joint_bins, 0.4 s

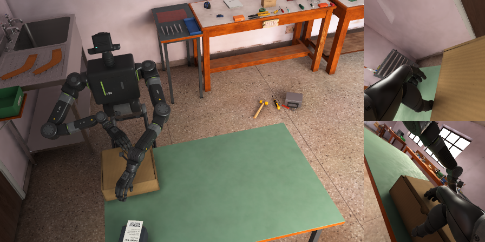R joints 56 37 -91 136 -3 -68 68, 355 9 102, 35 21 -91, 72 56 41, 90, tips 15 -6 124, 21 100 125, 4 99 125, -13 100 121, -28 99 105. L joints 75 9 -77 47 74 -39 -15, 689 -8 93, 22 -3 -98, -65 74 -17, 61, tips 15 -9 125, 21 -85 126, 4 -85 125, -13 -85 121, -28 -87 109. Torso joints 289. Base. Camera 1712 236 1499, -73 7 -68, 17 98 -8

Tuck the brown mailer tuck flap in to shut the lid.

126 128 127 127 126 129 128 238 128 128 128 128 128 128 128 128 128 128 128 128 128 128 128 128 128 128 128 128 128 128 162 128 128 128 128 128 128 128 128 128 128 128 128 128 128 128 128 128 128 128
